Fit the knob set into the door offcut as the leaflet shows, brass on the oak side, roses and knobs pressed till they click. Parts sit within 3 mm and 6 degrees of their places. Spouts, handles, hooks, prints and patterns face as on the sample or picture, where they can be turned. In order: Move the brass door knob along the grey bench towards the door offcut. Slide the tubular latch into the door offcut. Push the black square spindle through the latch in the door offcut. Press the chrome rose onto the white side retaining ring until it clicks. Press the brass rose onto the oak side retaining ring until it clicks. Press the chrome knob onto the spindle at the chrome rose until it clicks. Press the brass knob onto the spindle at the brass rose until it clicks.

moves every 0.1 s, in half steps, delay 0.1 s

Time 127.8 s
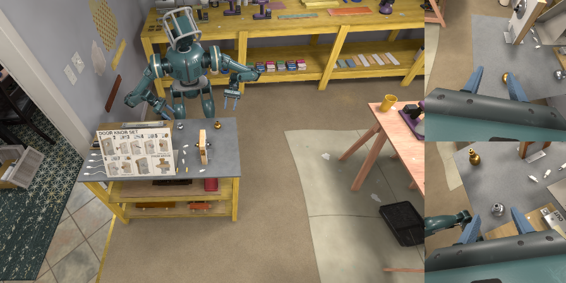C551 R411790539565574482474500404064e330794587 L511782538477564427404499529050e563781632

R537548486
R539552487501500498500
R532548490
R523542493
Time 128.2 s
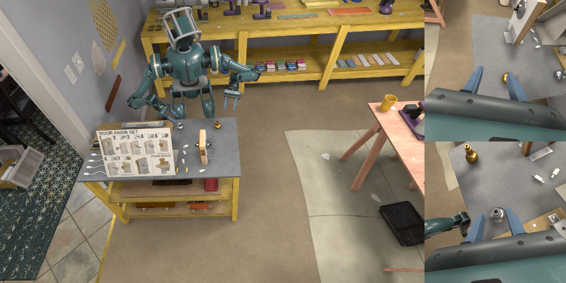C551 R418800536565574483474500403044e334798587 L511782538477564427404499529050e563781632

R515538495
R511532497
R506520499
hold
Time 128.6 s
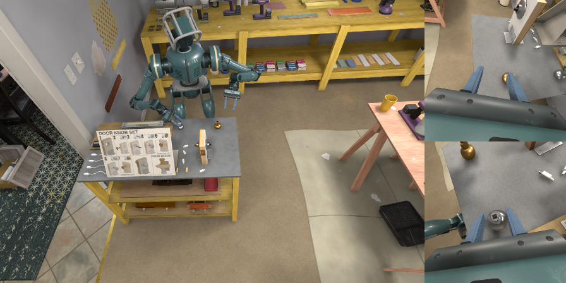C551 R422808535565574483474501403044e336801588 L511782538477564427404499529050e563781632

hold
hold
R500500500500500500460
R500500500500500500460
R500500500500500500460
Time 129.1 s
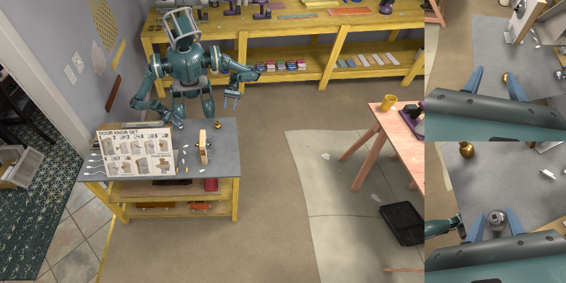C551 R422809535565574483474500403036e336801589 L511782538477564427404499529050e563781632

hold
hold
hold
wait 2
R496474500 L494494499502498508526
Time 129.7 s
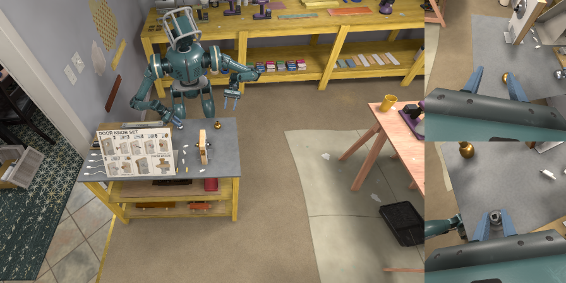C551 R422809535565574483474500403024e336801589 L511782538477564427404499529050e563781632

R494446501 L486486496506494518500
R506434499499498490500 L483480497507490526500
R520438494499498478500e517504487 L480478497510490530500
R532448490500496469500 L479476496510488532500
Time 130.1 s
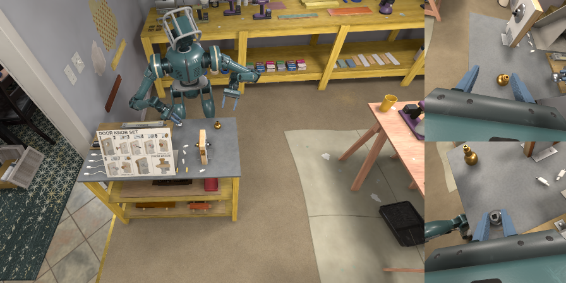C551 R422800535567572483474501403024e336799585 L508779538473564428404487524072e562783630

R541454488501494465500 L479474496511488535500
R545458485500494462500 L479474496511488535500
R545458485498496461500 L480474494509488534500
R543456487498496461500 L480474494510488532500
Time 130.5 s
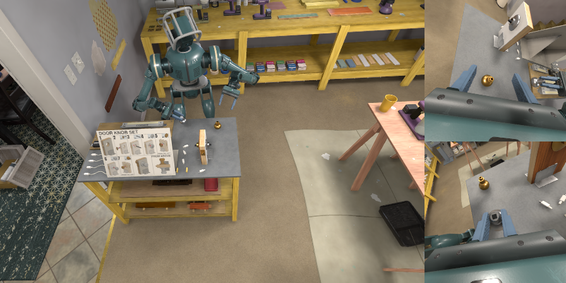C551 R432789532585550487480508402024e345805584 L503773537462560430410458512076e559786623

R543456487500494462500 L479474496512488534500
R542456486500494462500 L480472494509488534500
R539458487500496462500 L480474494509488534500
R541458488499496464500 L480474494509488534500
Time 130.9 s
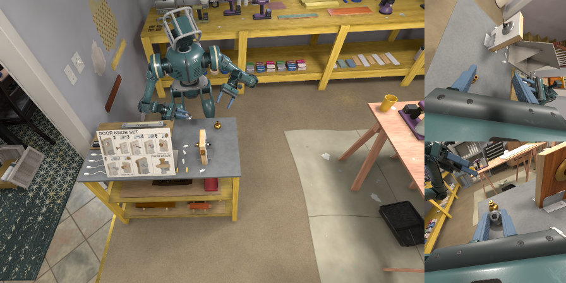C551 R440780529596527490486512402024e352808584 L499768536454556430421438502076e556788620

R541456488499494464500e564522500 L480472494509490534500
R539456487500494462500 L479472496509490534500
R537456486500496462500 L482472496512488534500
R538458488500496462500 L482472496512488534500
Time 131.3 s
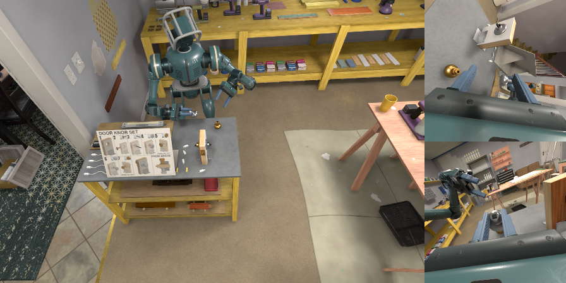C551 R450770526600496494495515401024e368814584 L494761535446547430443418489076e552791615

R538456488500494462500 L480472494509488534500
R536456487500494462500 L480472494509488534500
R535456486500494462500 L482472496509488534500
R536458487500496462500 L482472496509488534500
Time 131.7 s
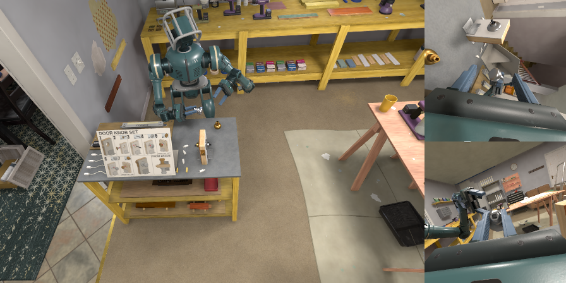C551 R459761523595468498504515401024e384815584 L490755533442538428468408478076e548794611

R536458487500496462500 L483474494510488532500e473516479
R534458488499494464500 L483474494510490532500
R531462489500494467500 L483476494509490531500
R524470492501496472500 L486478496506492525500
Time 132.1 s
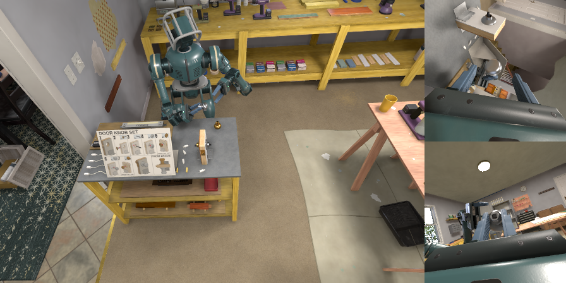C551 R466752520582443502512513402024e400811584 L486749532440528425494405469076e543797607

R518478494500498481500 L491484499506494518500
R508486495499500490500 L496492500
hold
R500500500 L500500500500500500500
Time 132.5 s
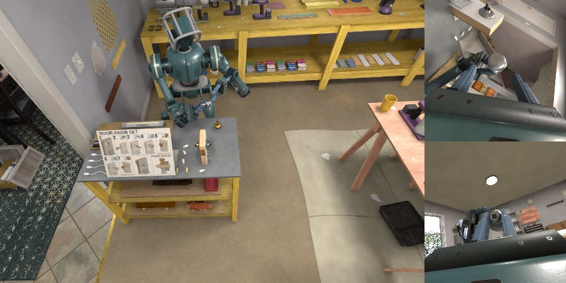C551 R469748519575433503514511402024e405809584 L484747531440524424505406466076e541798605

L500500500
L498502496500500500492
R499500502501498498500 L486504477
L475506456
R500498500 L471508451
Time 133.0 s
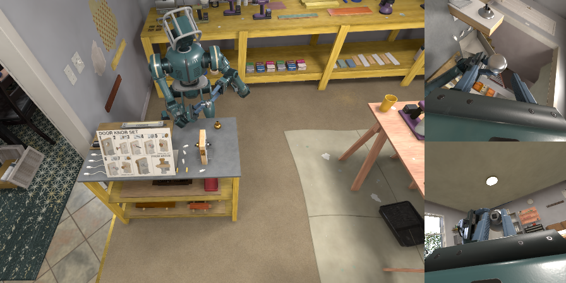C551 R469748519574433504515512402024e405809584 L482747528440524424505406466068e538798602

L472510459
L475510465
L478508472
L487506483
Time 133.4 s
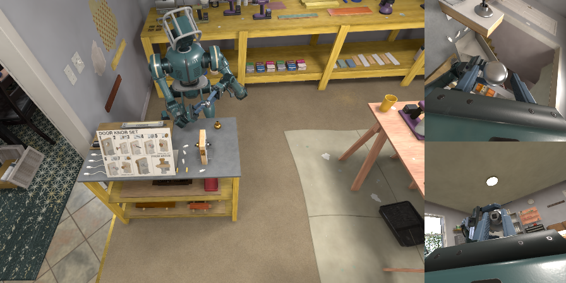C551 R469748519574433504515512402024e405809584 L476749519440524424505406466068e534798597

hold
L500500500
L500500500500500500460
L500500500500500500460
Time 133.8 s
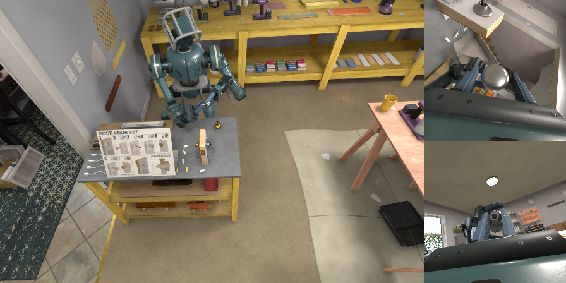C551 R469748519574433504515512402024e405809584 L475750518440524424505406466068e533798597

L500500500500500500460
L499500502500500500460
L499500502500500500490
L500500500500500500490
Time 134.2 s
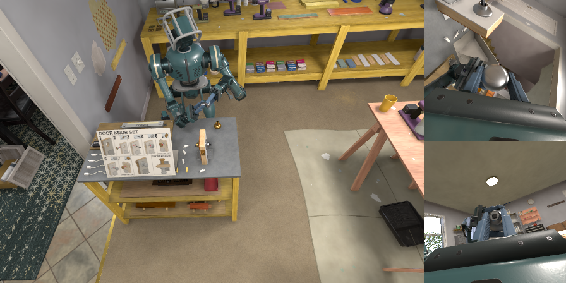C551 R469748519574433504515512402024e405809584 L475750518440524424505406466050e533798597

L500500500500500500490
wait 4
R500500500500502500520
hold
R500500500500500500500
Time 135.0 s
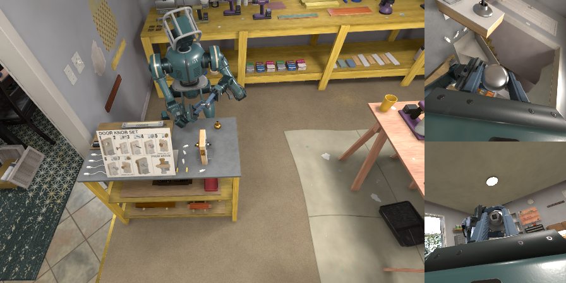C551 R469748519574433503515511402033e405809584 L475750518440524424505406466050e533798597

hold
hold
hold
R487502499e476504492 L513498501
R461502494e451508488 L538500503
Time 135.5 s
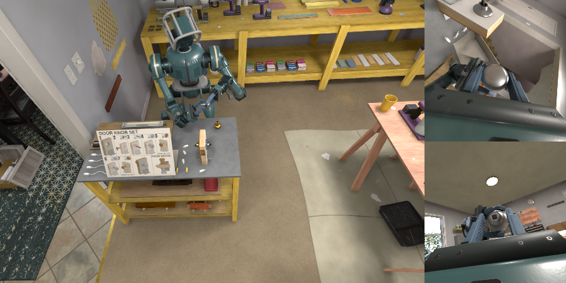C551 R469748519574433504515511402044e403810583 L475750518440524424505406466050e534798597

R442502487502500501500 L547516485499502502500
R437504484507500500500 L537536452499504502500
R448510477516502501500 L524552428500506500500
R471518470528502501500 L519560417500506500500
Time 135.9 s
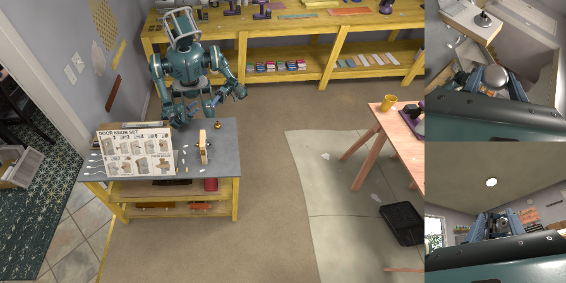C551 R458749517574433502515514402044e396811582 L483754513438524425505406466050e536798600

R488520466535502501500 L518562415500506500500
R493522465537502502500 L516564414500506500500
R493524465538504503500 L517564412500506500500
R493526465538504503500 L517564412500506500500
